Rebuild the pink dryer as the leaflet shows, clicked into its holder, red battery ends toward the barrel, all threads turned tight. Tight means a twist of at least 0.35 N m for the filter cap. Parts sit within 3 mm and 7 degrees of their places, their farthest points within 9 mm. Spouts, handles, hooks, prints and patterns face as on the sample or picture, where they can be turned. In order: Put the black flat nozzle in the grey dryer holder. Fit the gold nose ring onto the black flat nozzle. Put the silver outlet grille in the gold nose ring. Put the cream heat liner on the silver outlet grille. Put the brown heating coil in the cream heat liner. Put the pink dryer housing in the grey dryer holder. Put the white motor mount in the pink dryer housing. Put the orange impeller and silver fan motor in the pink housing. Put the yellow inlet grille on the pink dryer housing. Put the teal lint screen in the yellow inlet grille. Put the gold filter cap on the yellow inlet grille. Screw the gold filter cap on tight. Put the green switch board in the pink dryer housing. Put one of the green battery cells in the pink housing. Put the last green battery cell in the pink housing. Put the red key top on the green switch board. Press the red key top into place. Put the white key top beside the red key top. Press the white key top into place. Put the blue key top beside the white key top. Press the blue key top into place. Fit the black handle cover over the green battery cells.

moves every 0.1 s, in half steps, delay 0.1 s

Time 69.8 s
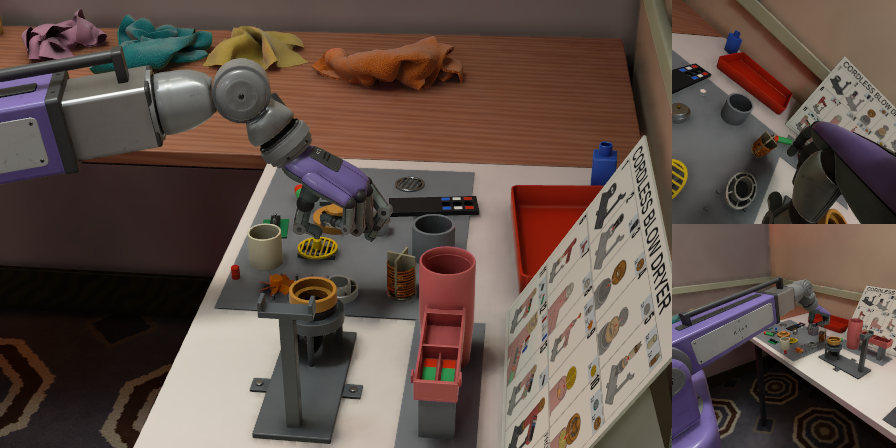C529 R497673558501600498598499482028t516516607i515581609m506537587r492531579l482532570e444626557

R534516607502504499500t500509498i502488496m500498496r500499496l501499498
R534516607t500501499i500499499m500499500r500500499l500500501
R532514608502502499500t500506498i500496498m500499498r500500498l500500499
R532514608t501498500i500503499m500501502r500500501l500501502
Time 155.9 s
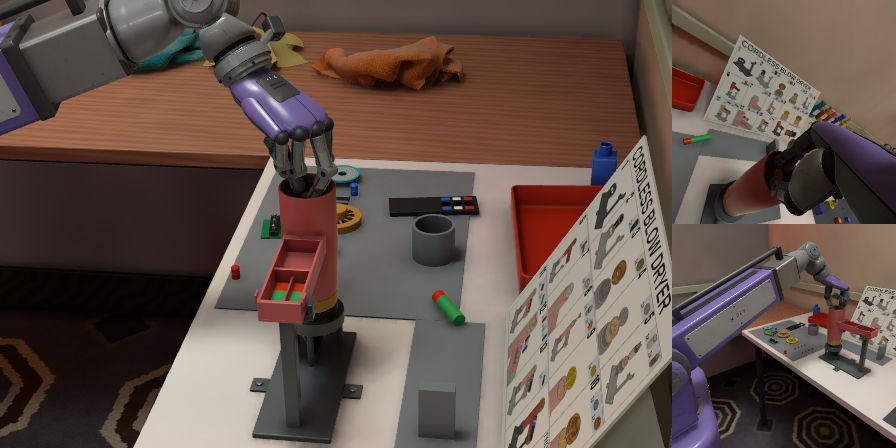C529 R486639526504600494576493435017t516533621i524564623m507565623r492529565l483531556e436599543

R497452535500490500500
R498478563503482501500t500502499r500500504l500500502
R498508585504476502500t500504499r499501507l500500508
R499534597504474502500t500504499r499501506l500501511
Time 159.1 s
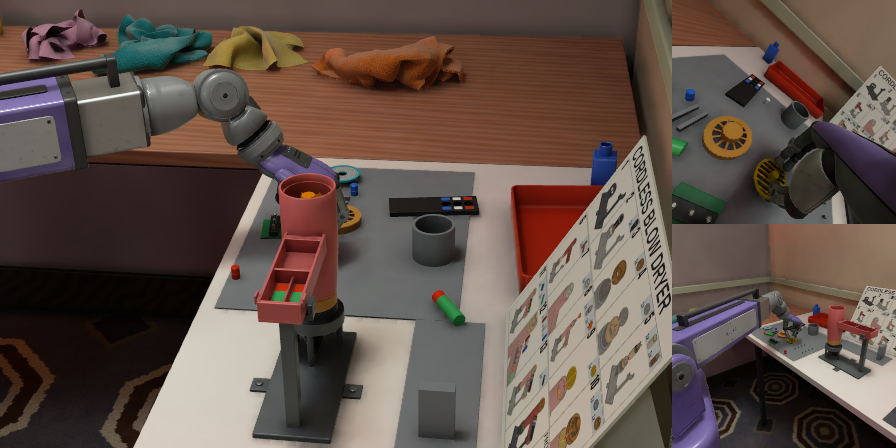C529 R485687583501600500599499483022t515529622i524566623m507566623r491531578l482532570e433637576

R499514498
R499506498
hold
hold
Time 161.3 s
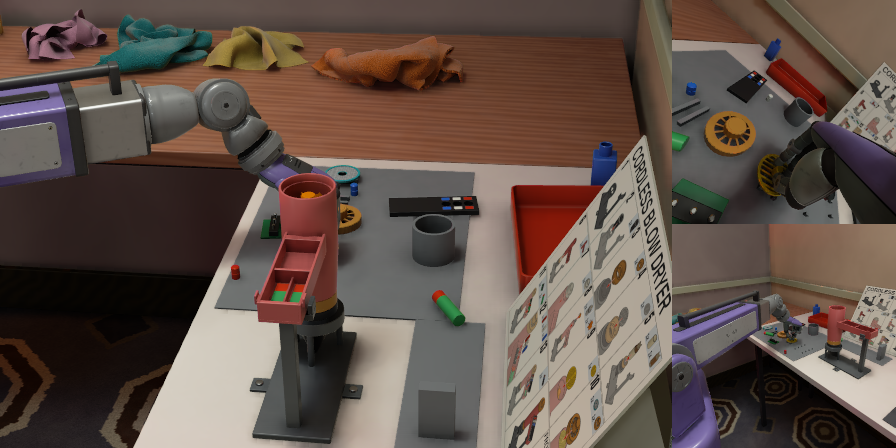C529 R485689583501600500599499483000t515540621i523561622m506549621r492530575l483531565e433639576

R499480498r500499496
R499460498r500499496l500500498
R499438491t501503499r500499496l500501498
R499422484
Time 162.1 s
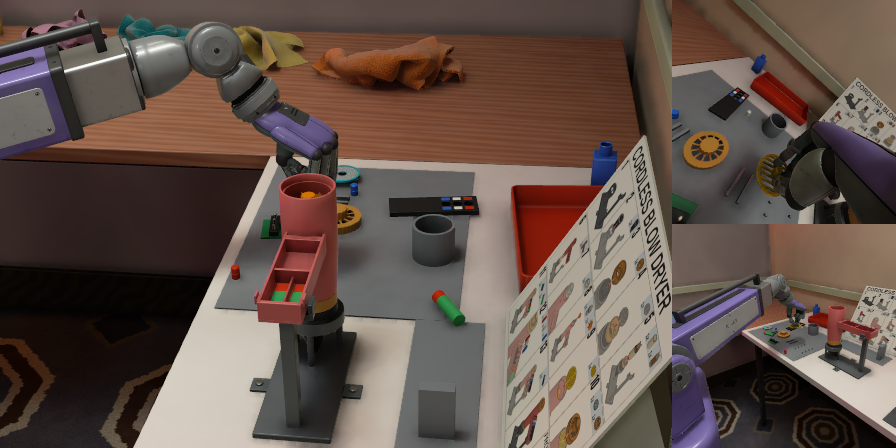C529 R485666577501600500599499483001t515539621i524561622m506549622r492529569l483531560e433622572

R499400426t501508498i499494499m500498499r500500496l501500498
R499406422t501509497i499493499m500497499
R499412415t502510496i498493498m500496498r500500496l501500499
R498416410i498492498
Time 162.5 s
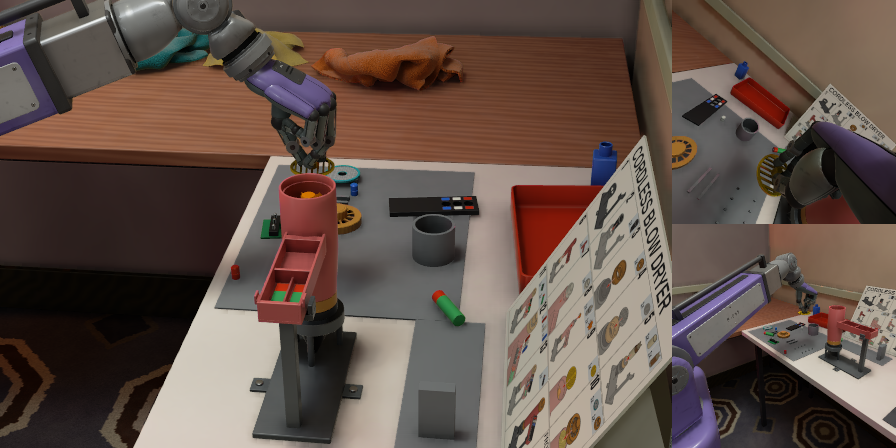C529 R486647562501600500599499483000t515540622i524560622m506549622r492529566l483531558e433606560

R498422406t502511496i498491498m499495498l500500499
R497428401
R499440396498502501500
R500452397
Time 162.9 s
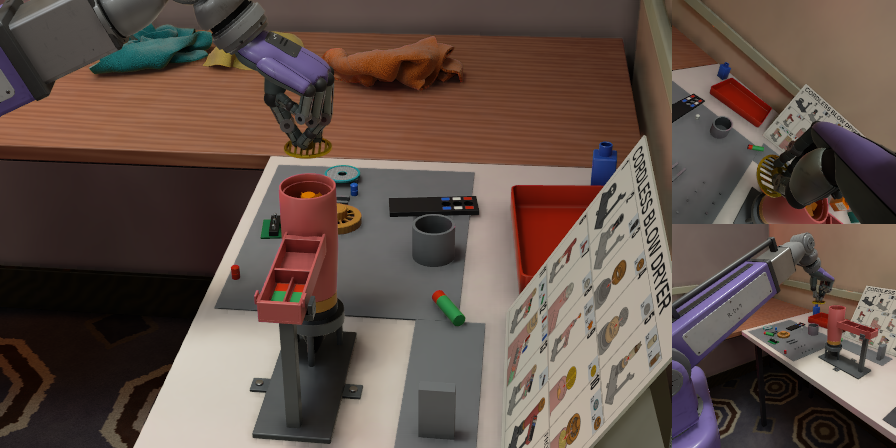C529 R485632544501600500599499483000t515540622i523560622m505547621r492529564l483531556e434593546

R500476409t502513495
R498498425500500500500
R499520451
R498526475
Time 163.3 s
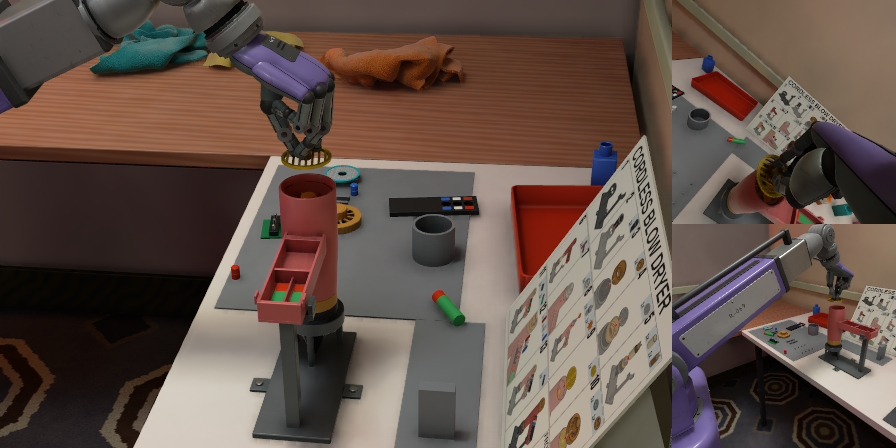C529 R486628527500600500599500483000t515540622i523559622m505547621r492529564l483531556e435588531

R497520492
Rt502509497i499494499m501498499
Rt502505499i500496499m501500500l501500502
Rr499501500l501500503
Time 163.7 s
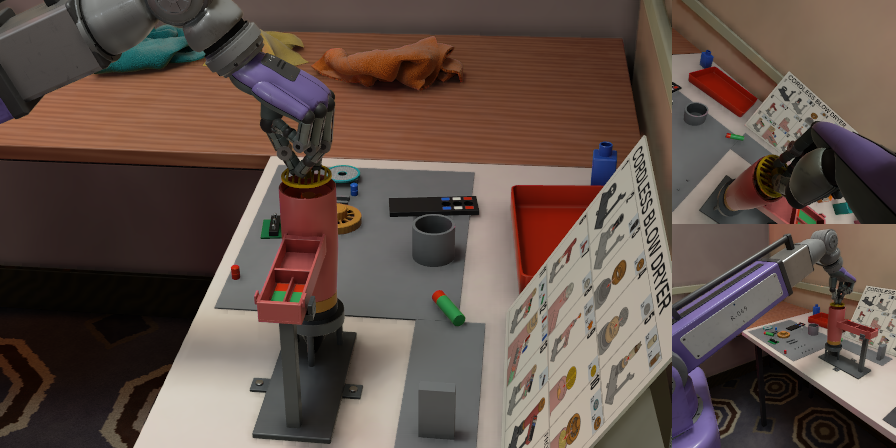C529 R486632525500600500599500483000t515539622i523559622m506547622r492529564l483531556e434592529

Rt501507498r499501501
Rt501509497i499495499m499498499r500501500
R499498498500502500500t501506497i499496499m500499499
Rr500500499l501500502
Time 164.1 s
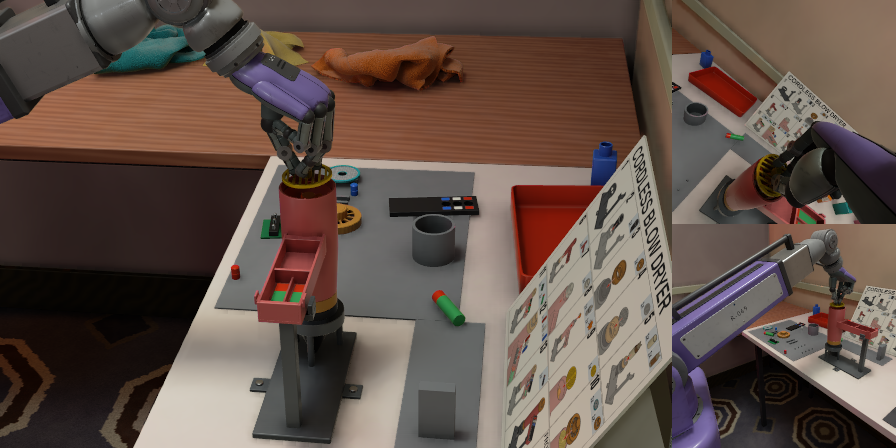C529 R486632525500600500598500483000t515539622i524559622m506548622r492530566l483531558e434592529

Rt501506498r499500500
Rl501500503
Rt501507498
Rt501509497i499495499m499498499l501500501
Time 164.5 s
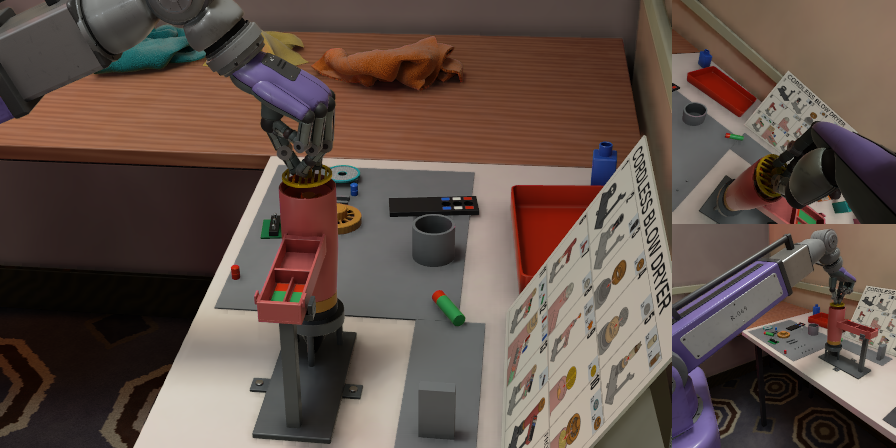C529 R486632525500600500598500482000t515539622i524559622m506548622r492529567l483531560e434592529

Rt502510497r500500497l501500499
R498502497498508501500r500500496
R499506496497516502500t501506498i499496499m500499500
R499510496497520502500r500500499l501500501
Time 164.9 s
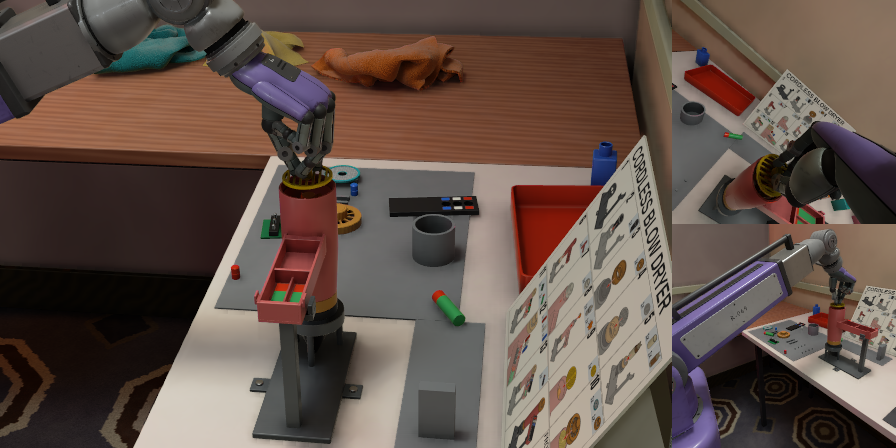C529 R486633525499600499597500477000t515540622i524560622m506548622r492529565l483531558e435592530

R498510497498514501500l501500502
R499510498t502506498r500500501l501500503
R499510498
R499510498
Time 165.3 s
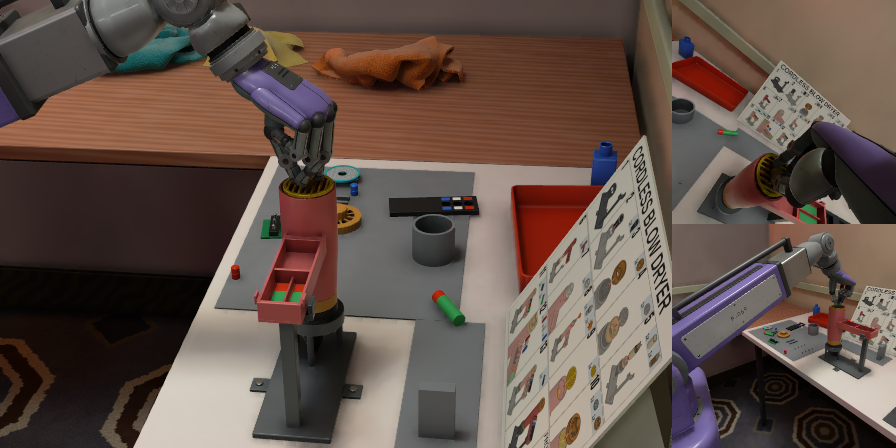C529 R486635524499600498596501471000t515539622i524560622m506548622r492529567l483531560e435594532

R496510498
R499498498
hold
R499494498
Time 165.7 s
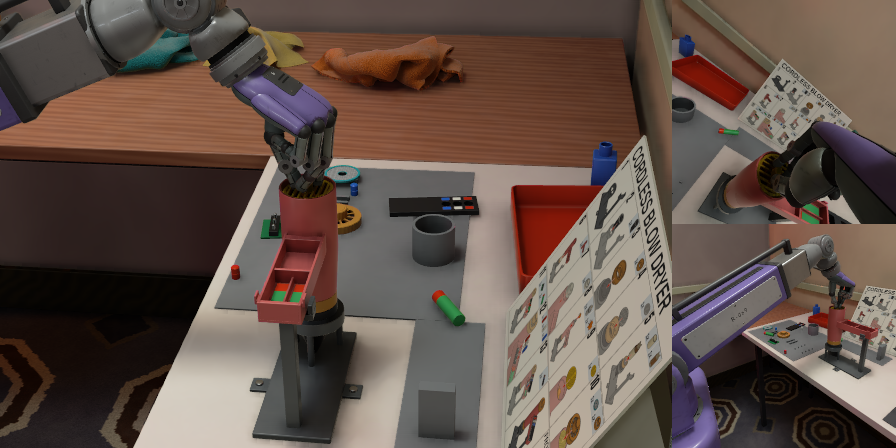C529 R486636524499600498596501471000t516539622i524560622m506548622r492529568l483531560e435595532

hold
hold
hold
R499488498
R499480498
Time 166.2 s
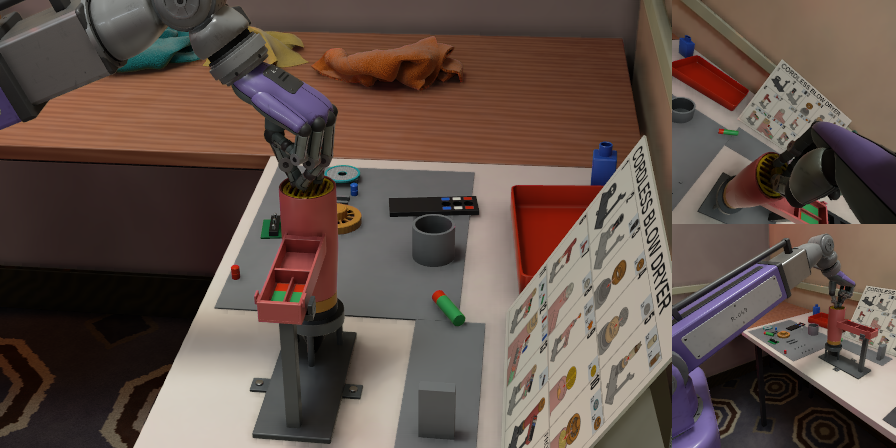C529 R486635524499600498596501471000t516539622i524560622m506548622r492529568l483531560e435594532

hold
R497492499
hold
hold
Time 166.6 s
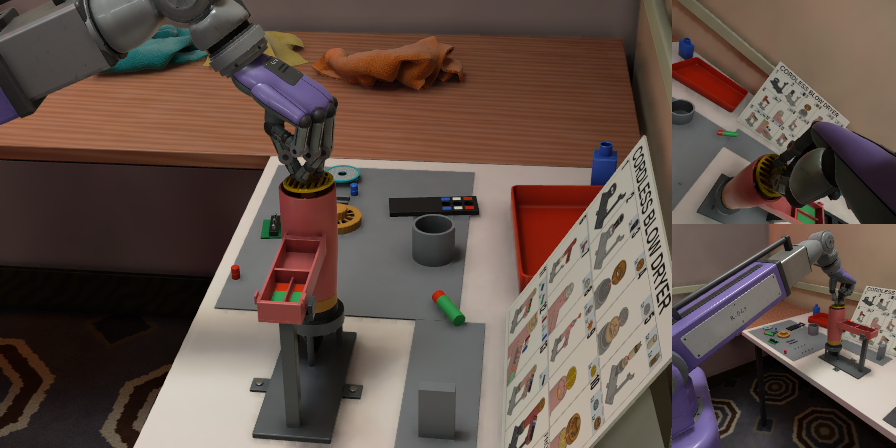C529 R486633525499600498596501471000t516539622i524560622m506548622r492529568l483531560e435592532

hold
hold
R498498497500502500500
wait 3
R499500498502498503500
R498502497504498507500
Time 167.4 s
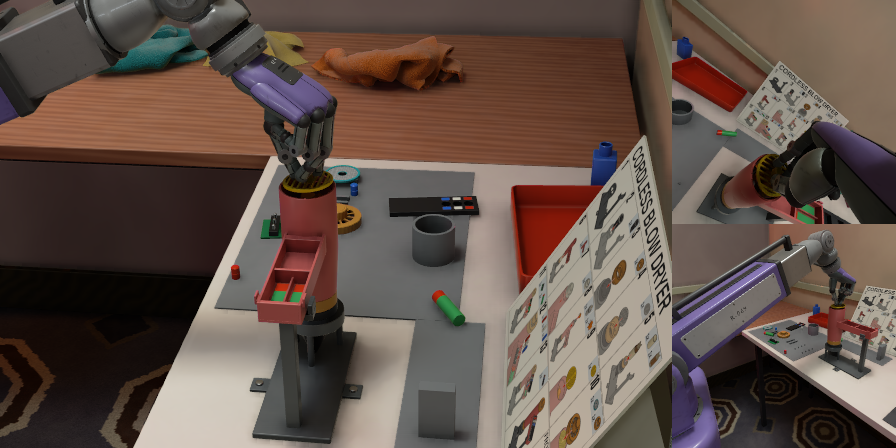C529 R486633524498600498595501470000t516539622i524560622m506548622r492529568l483531560e436592532

R499504496505498508500
R498508497
R499510498
R497510499
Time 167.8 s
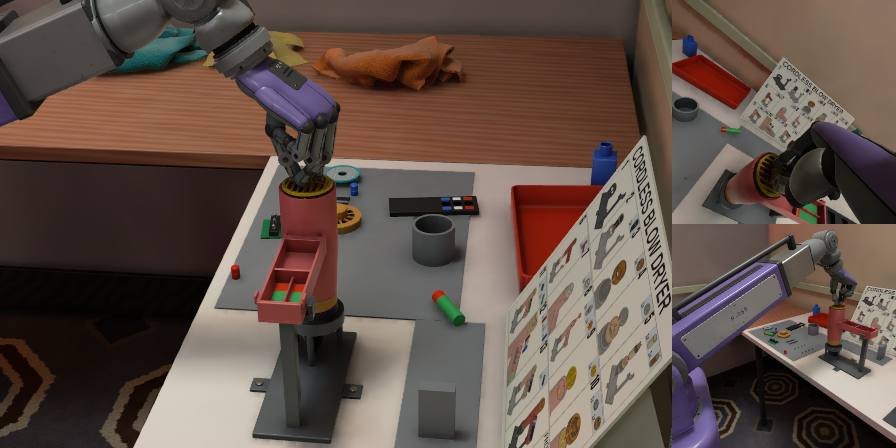C529 R486635524494600501596506472000t516539622i524560622m506548622r492529568l483531560e438593530

R497510499
R499498498t501509497
Rt501510496i499495499m500499499r499500498l501500500
Rt501509496r499500497l500500499
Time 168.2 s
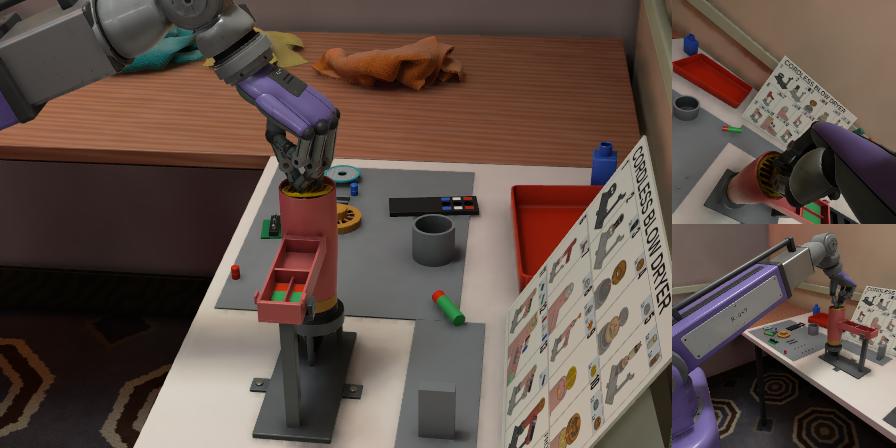C529 R486636524494600501596506472000t516539622i524560622m506548622r492529568l483531560e438593530

hold
Rr500500497
hold
Rt501507498i499497499
R498492497r500500499l501500501
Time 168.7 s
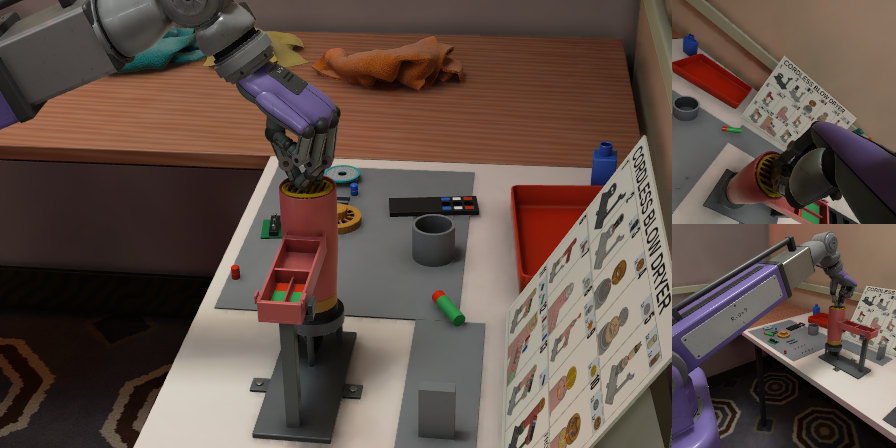C529 R486635524494600501596506472000t516539622i524560622m506548621r492529566l482531558e438593530

R498484497r499500500l501500502
R497484499
hold
hold
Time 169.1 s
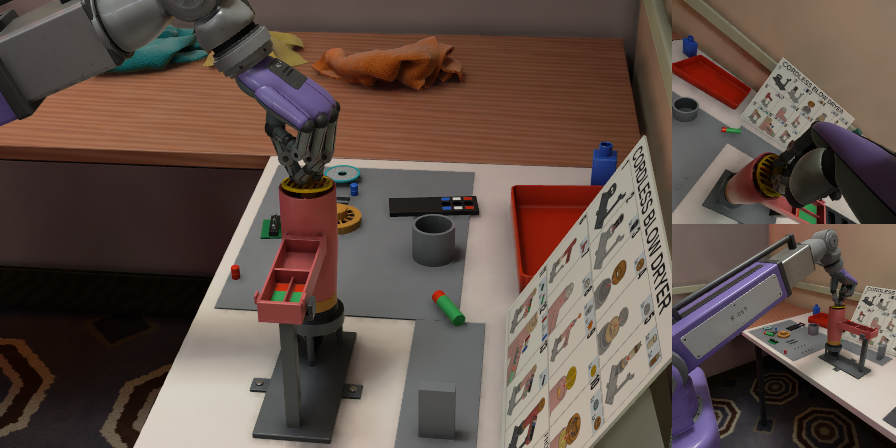C529 R486633524494600501596506472000t515539622i524560622m506548621r492529566l483530559e438591530

hold
R499500498i499496499m500499500r500501500l501501502
R500502500
R498504501
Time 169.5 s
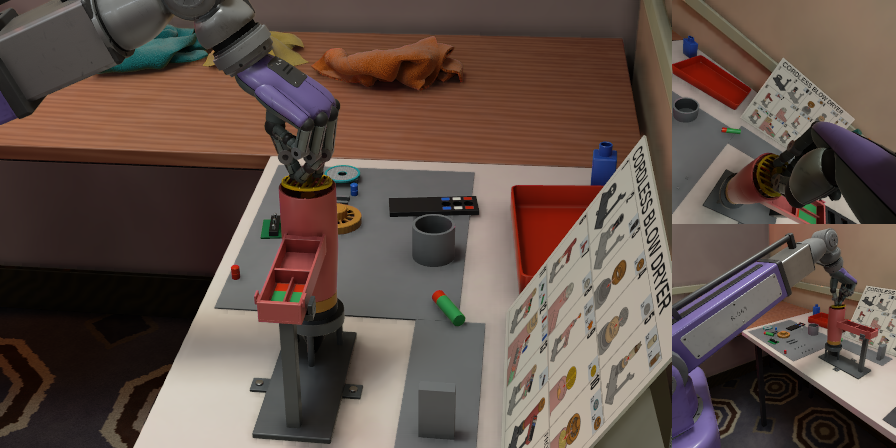C529 R486633524494600501596506472000t516540622i524561623m506548622r492530568l482531560e438591530

R498506501
R497508499
R499510498
R499512498
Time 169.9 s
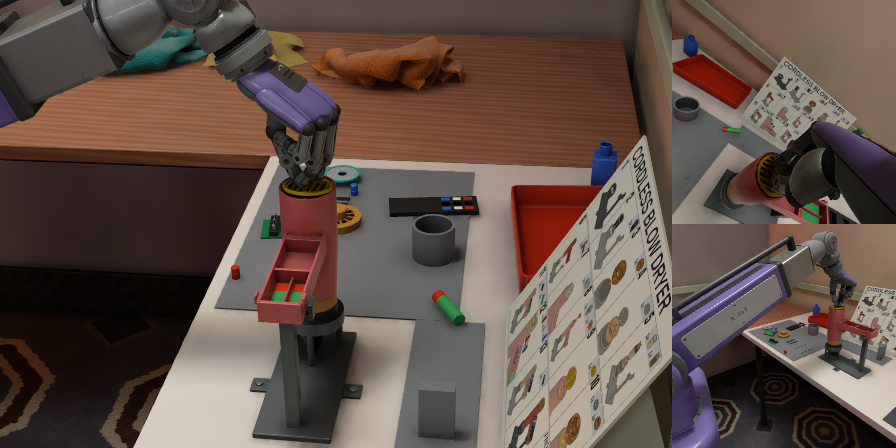C529 R486635525494600501596506472000t516540622i524561622m506548622r492530568l483531561e438593530

R499510498
R499496498
Rt501509497m500499499r500499498l501500500
Rr500499497
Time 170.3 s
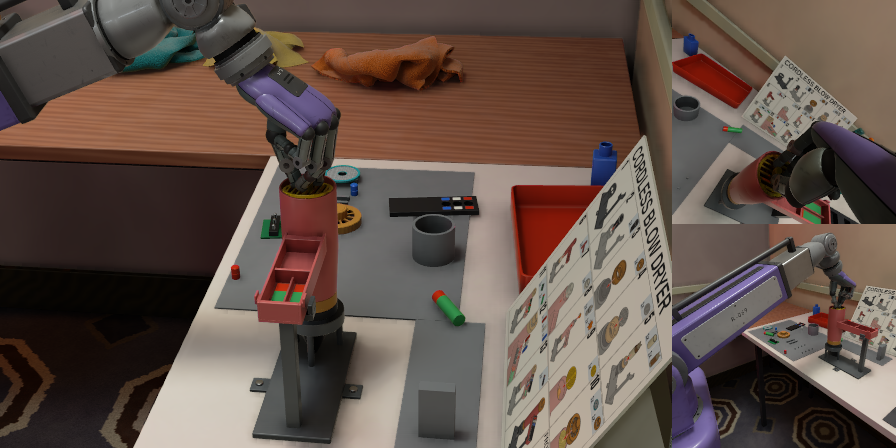C529 R486636525494600501596506472000t515539622i524560622m506548622r492530568l483531560e438593530

Ri499495499l501500499
Rt501508497
hold
Rt501506498i499496499m500499500
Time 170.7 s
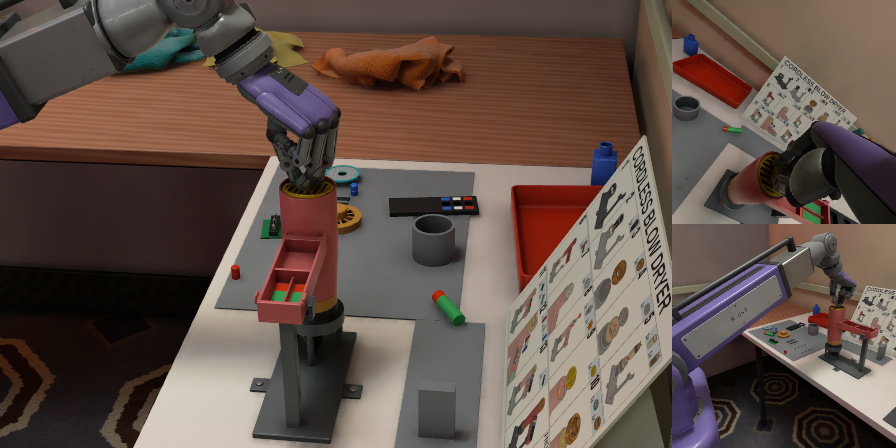C529 R486636525494600501596506472000t516540622i524560622m506548622r492529566l483531559e438593530

R498490497l501500501
R498482497t501507497r499500500l501500502
R499482498
Rt501509497i499495499m500498499r500500499l501500501
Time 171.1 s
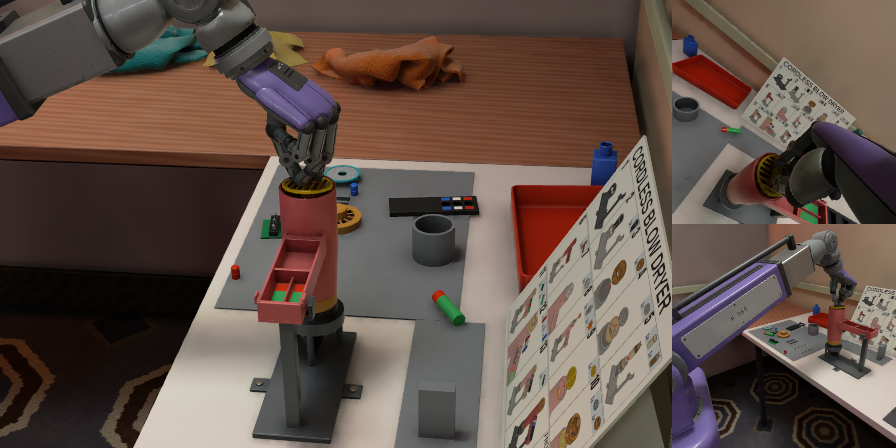C529 R486633524494600501596506472000t516539622i524560622m506548622r492529567l483531560e438591530

Rt501510496i499494499r500500497l501500499
hold
Rm499497499r500500497l501500498
R496500498t501510496r500500497
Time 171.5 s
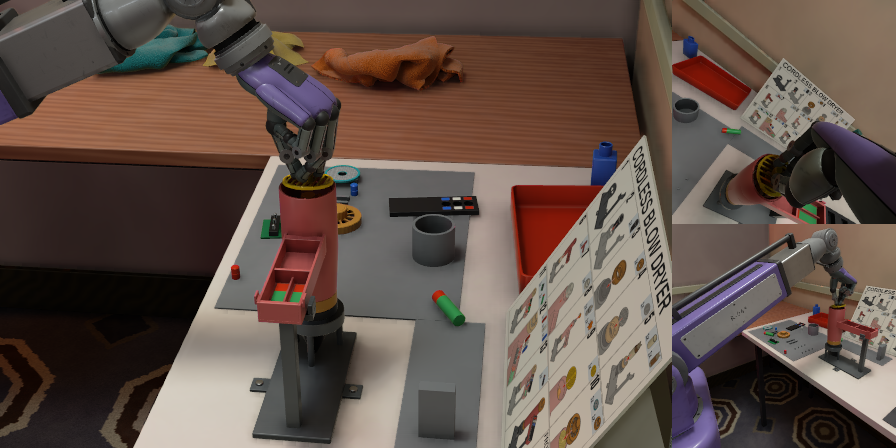C529 R486633524494600501596506472000t516540622i524560622m506548622r492529565l483531558e438591530

R496502493
R496504493t501508497i499495499m500499499
R497508495t501507498r499501500l501500502
R499510498r499501501l501500503
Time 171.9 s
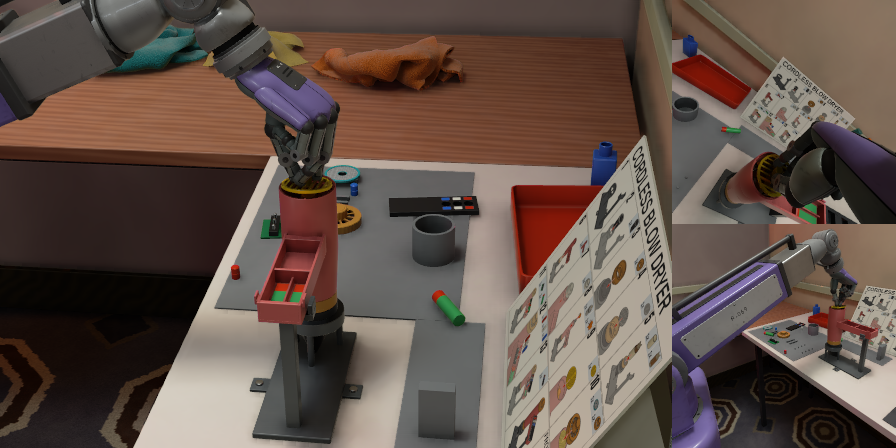C529 R486634524494600501596506472000t515540622i524560622m506547622r492529564l483530557e438592530

R499510498r499501502
R499498498t501508497l501501503
hold
Rr500500499l501500501
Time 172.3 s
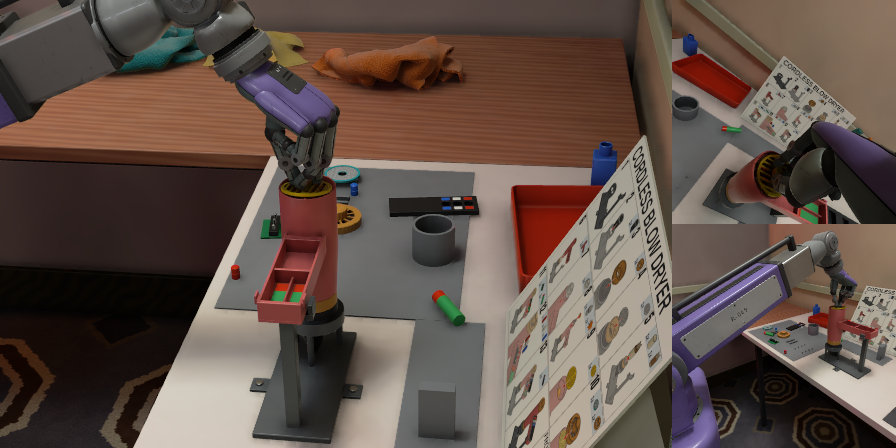C529 R486635524494600501596506472000t515539622i524560622m506548622r492530567l483531560e438593530

Rr500500498l501500500
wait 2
R497492499t501509496m500498499r500500498l501500500
R497486499t501511496i499494499r500500497l501500499
hold
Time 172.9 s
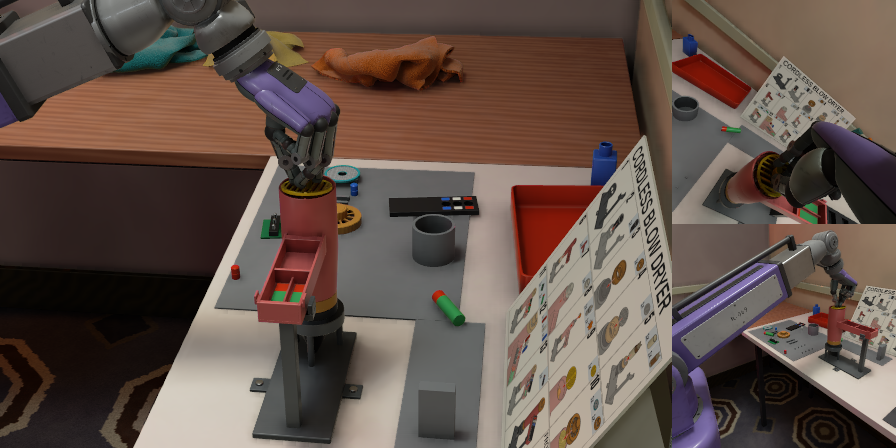C529 R486634524494600501596506472000t515540622i524560622m506548622r492530566l483531559e437592530

Rr499499497l501500499
Rt501510496
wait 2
R499498498
R502500499
R502504499
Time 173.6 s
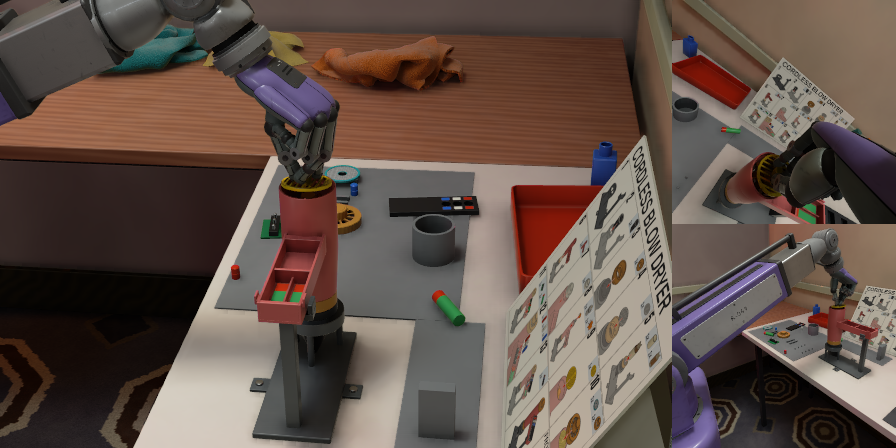C529 R486633524494600501596506472000t515540622i524560622m506548622r492529564l483530557e438591530

R500508500
R497510499
R497510499
R499510498
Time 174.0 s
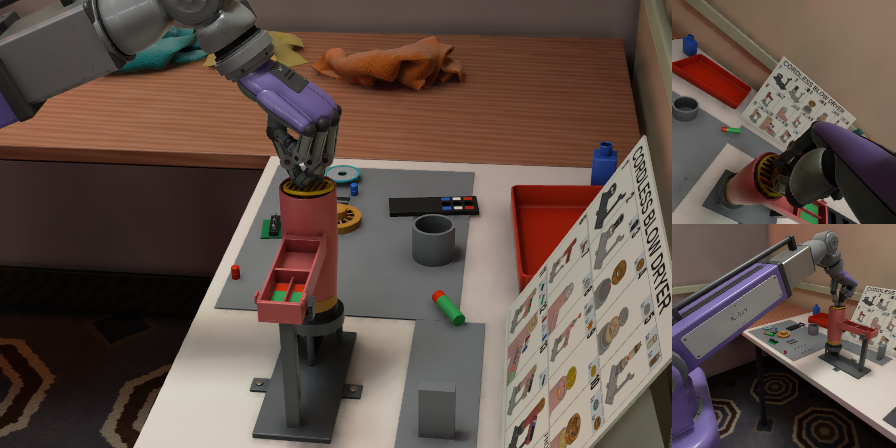C529 R486635524494600501596506472000t515540622i524560622m506548622r492529564l483530557e438593530

R499498498
Rt501513495m499498499l501500500
hold
Rr500500499
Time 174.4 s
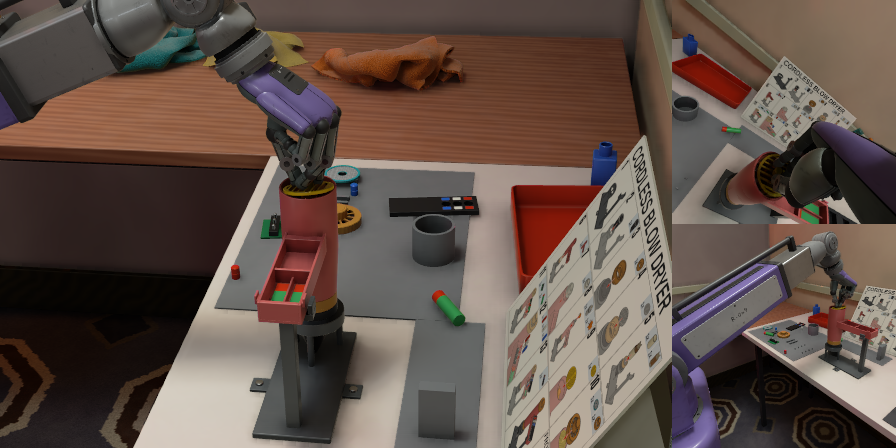C529 R486635524494600501596506472000t515539622i524559622m506547621r492529564l483530557e438593530

hold
hold
R499490498t501511496
R499484498
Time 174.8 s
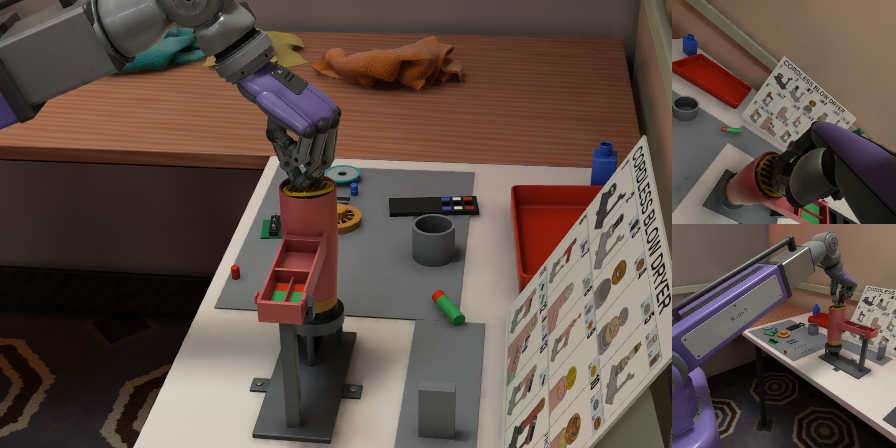C529 R486635524494600501596506472000t515540622i523559622m505548622r492529564l483530557e438593530

R499486498l501501500
hold
hold
hold
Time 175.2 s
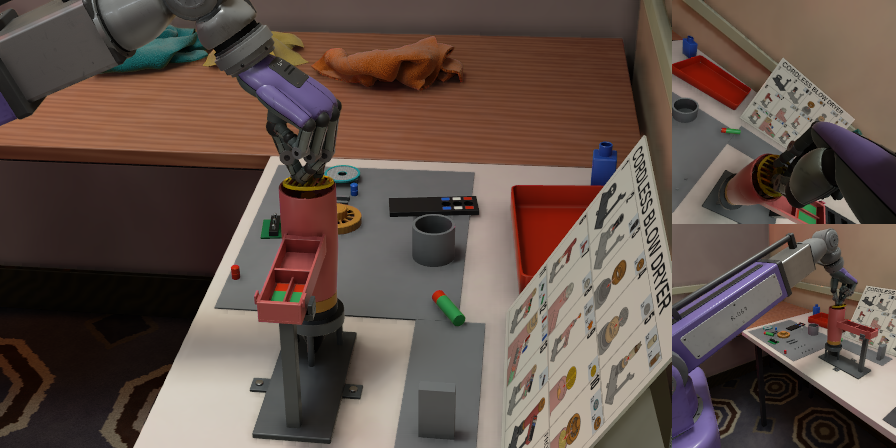C529 R486633524494600501596506472000t515540622i524560622m505548622r492529564l483531556e438591530

R497498499
R493500500
R493504500
R494508499
R497510499
R499510498
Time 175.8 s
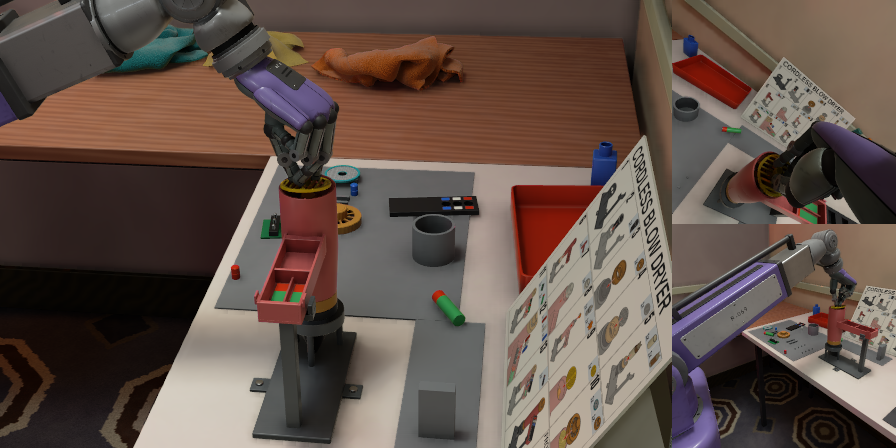C529 R485635524494600501596506472000t515540622i524560622m505548622r492529564l483531556e437593530

R499510498
R499498498t502511495
Rt502512495i499493498
hold
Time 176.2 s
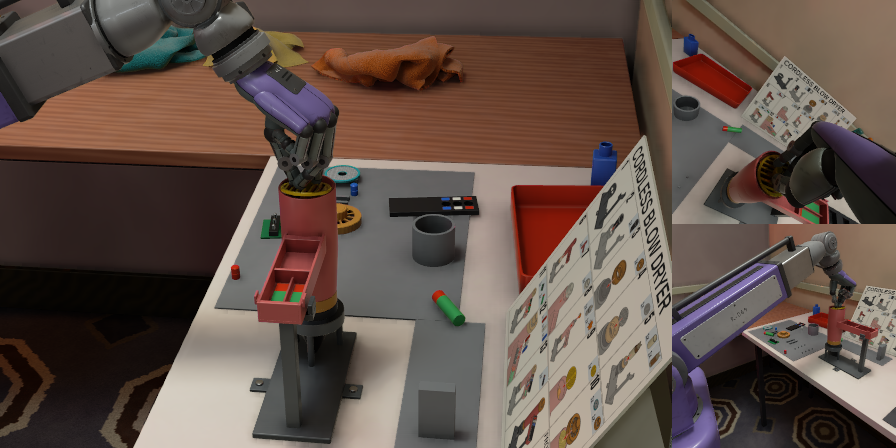C529 R485635524494600501596506472000t515540622i524560622m505548622r492529564l483531556e437593530

hold
hold
hold
R497490499t502510497i499494499
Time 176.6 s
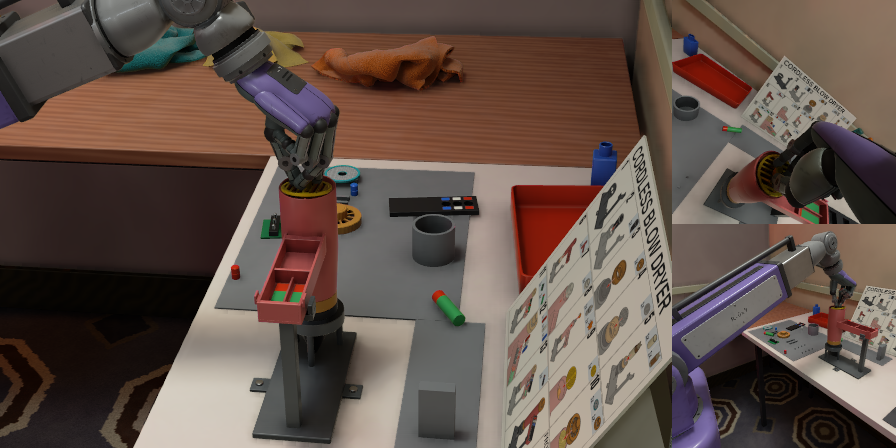C529 R485635524494600501596506472000t515540622i524560622m505548622r492529564l483531556e437593530

R497484499
R499486498
Rt501509496i498493498
hold
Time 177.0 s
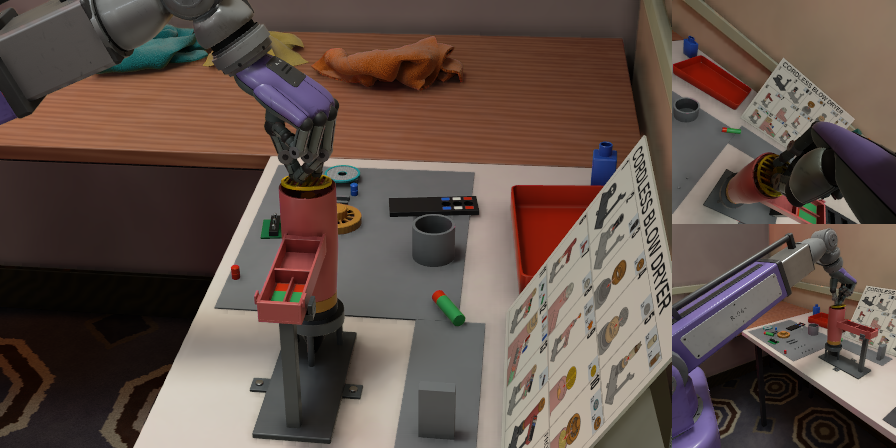C529 R485633524494600501596506472000t515540622i524560622m505548622r492529564l483531556e437591530

R496498498
hold
hold
Rt501506498i500495499m501499500l501500502
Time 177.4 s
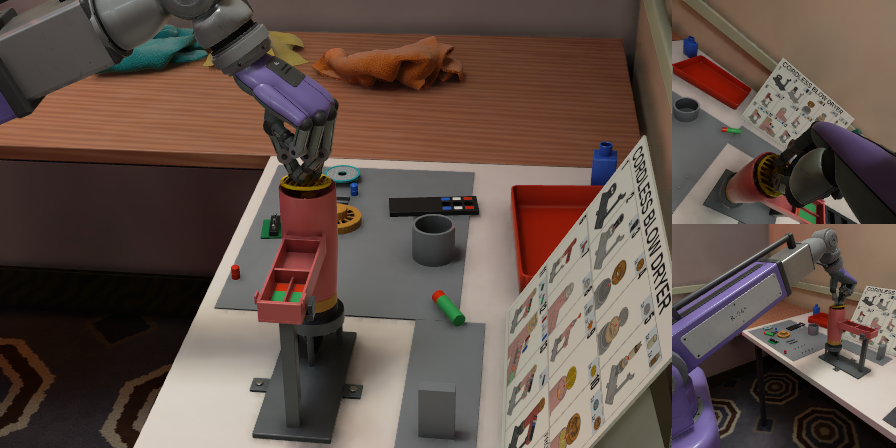C529 R485633524494600501596506472000t515540622i523561622m505548622r492529564l483531556e437591530

R498500501502498499500r499501501l501500503
R498502501502496499500l501500504
R498504501r500500502
R497504499t501507497r500500501
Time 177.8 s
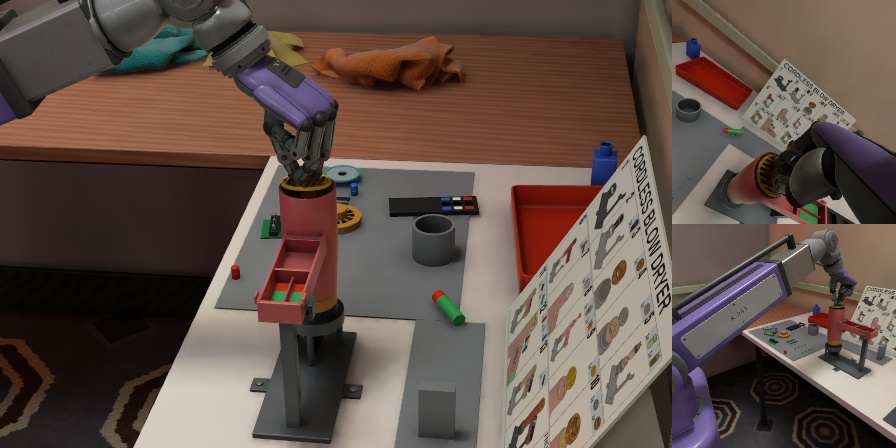C529 R485634525494600501596506473000t516540622i524561623m506548622r492530566l483531559e437591530

R498504501t501509497i498494499m499498499r500500499l501500501
R498502501t501510496i498493498m499497498r500500497l501500499
R500502500505500497500
R498504497512500497500t501507498i499495499m500499500
